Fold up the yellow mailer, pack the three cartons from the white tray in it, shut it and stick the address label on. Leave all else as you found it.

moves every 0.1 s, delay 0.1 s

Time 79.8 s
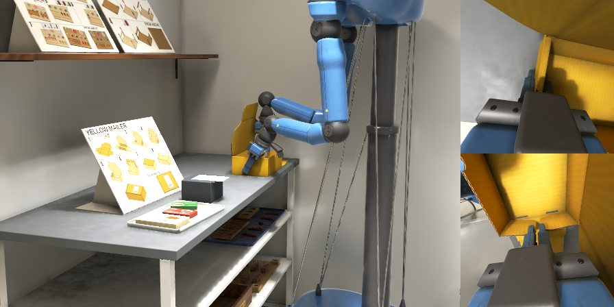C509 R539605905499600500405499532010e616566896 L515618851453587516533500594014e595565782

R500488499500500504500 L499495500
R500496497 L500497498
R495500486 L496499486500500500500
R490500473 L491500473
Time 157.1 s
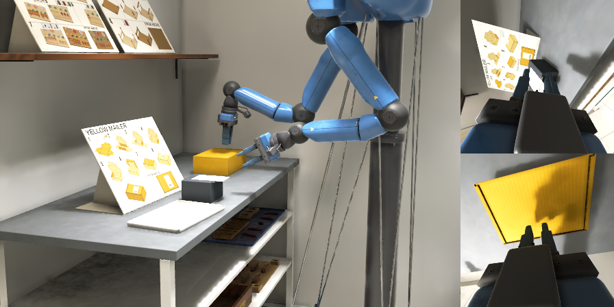C509 R494592873490599505536499593020e574558851 L508590761416546529543589485032e627545711

B494539500
B495533500
B495527500
B496521500
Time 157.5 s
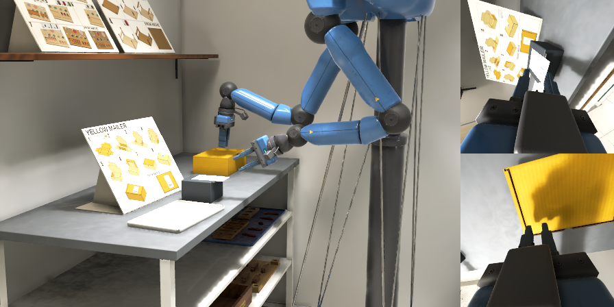C509 R491592857490599505536499593020e571558834 L505590745416546529543589485032e624545694

B498514500
R500501502499500500500
R500501503
hold
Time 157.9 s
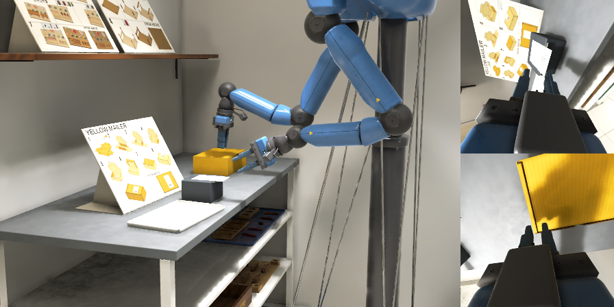C509 R490592851490599504536500593020e569558827 L504590739416546529543589485032e623545687

hold
hold
hold
hold
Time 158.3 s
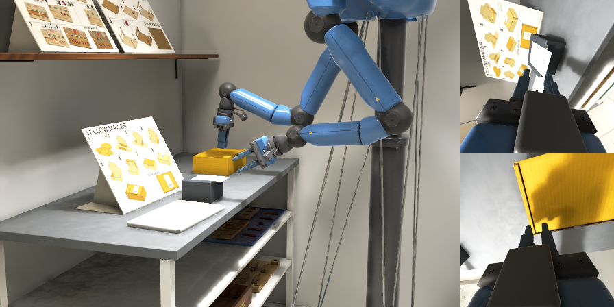C509 R490592853490599504536500593020e569558828 L504590741416546529543589485032e623545688

hold
hold
L495509504
L489517506
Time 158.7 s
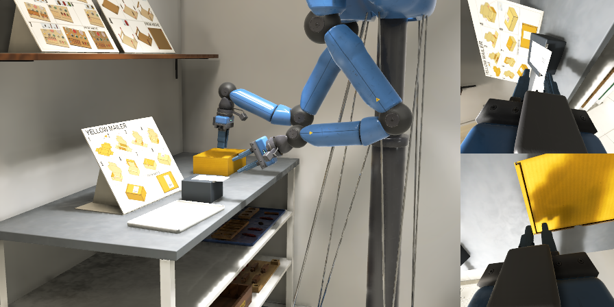C509 R490592853490599504536500593020e569558828 L504591740416546529543589485032e623545688

L489517506
L490514505
L488512504
L486509505
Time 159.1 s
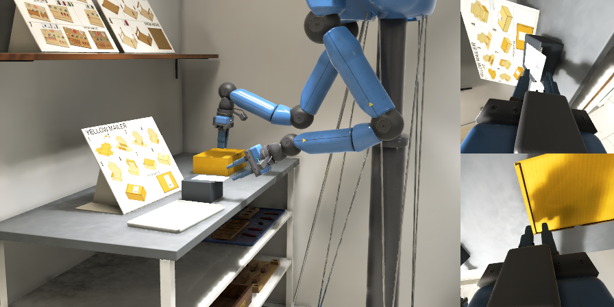C509 R490592853490599504536500593020e569558828 L499598743416546529543589485032e617550690

L486507506
L487507505
L492504502
hold
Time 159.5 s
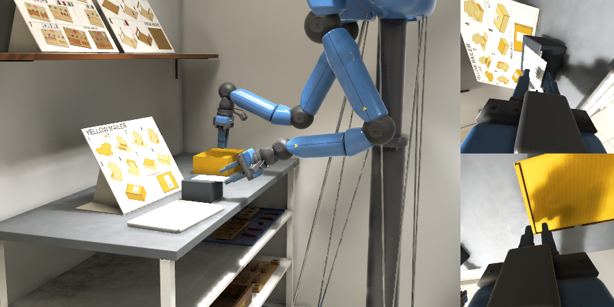C509 R490592853490599504536500593020e569558828 L493601745416546529543589485032e612554694

hold
hold
L501500500500500500468
hold
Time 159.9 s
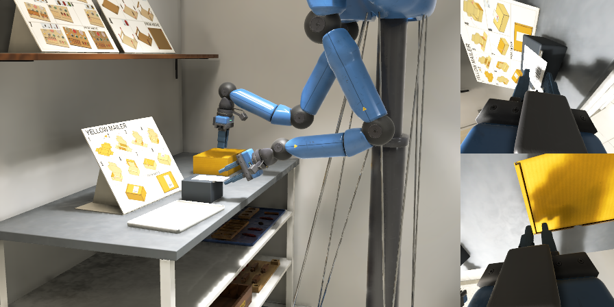C509 R490592853490599504536500593020e569558828 L493601745416546529543589485032e612554695

hold
hold
hold
L497502501
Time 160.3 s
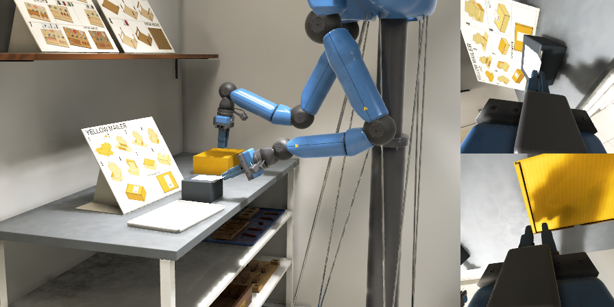C509 R491592852490599504536500593020e569558828 L493601745416545529543589485002e612554695

hold
hold
hold
hold
L500497501
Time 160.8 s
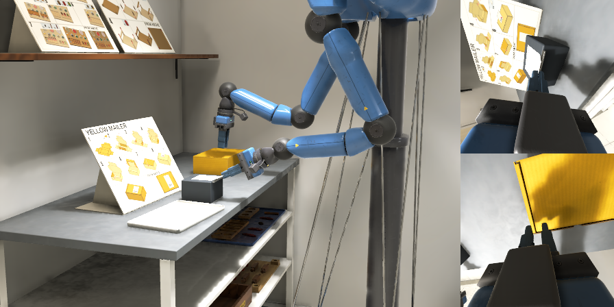C509 R491592853490599504536500593020e569558828 L493600745415544529541590486000e612554695

L501487500
L502479500
L504476499
L505468500
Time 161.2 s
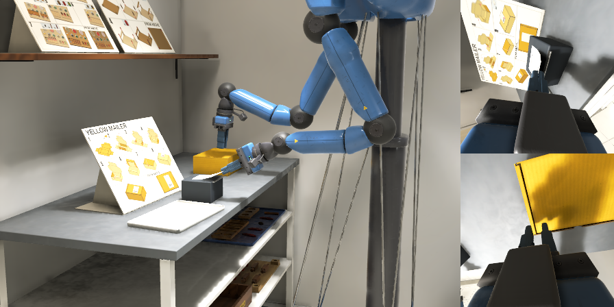C509 R490593853490599504536500593020e569558828 L493595745416546529543589485000e613553694

L505463503
L501471514
L495484525
L489494538500501500500
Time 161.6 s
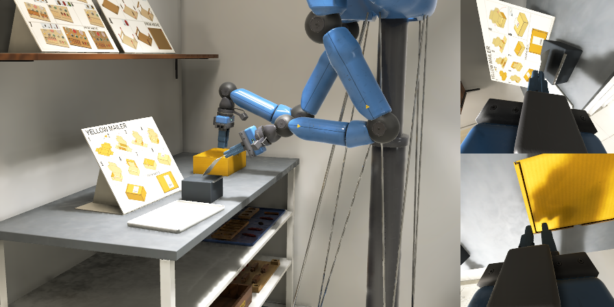C509 R491592853490599504536500593020e569558828 L495581748416546529543589485000e612552689

L487499548500501499500
L488500552
L489500552499501499500
L489500552499501498500
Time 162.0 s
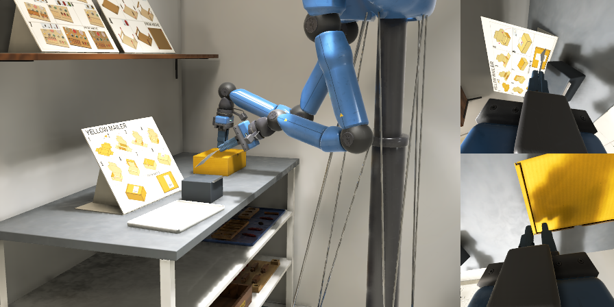C509 R490592852490599504536500593020e569558828 L490580764416546529544589485000e592560691

L488500551500501498500
L488500551500502499500
L491501551499502499500
L499502550499501498500
